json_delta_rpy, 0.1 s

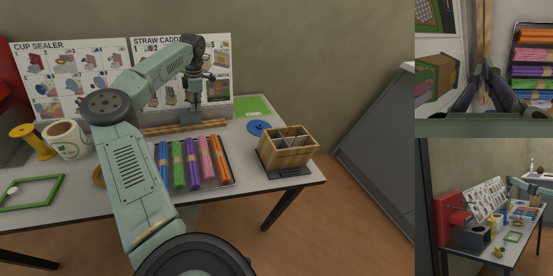R 842 -69 123, 0 0 -100, -100 -3 0, 2. Base. Camera 236 -14 551, 69 -12 -72, -17 -98 0

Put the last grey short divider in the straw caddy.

{"arm": {"position": {"x": 0.0, "y": 0.0, "z": 5.9}, "grip": 0.00}}
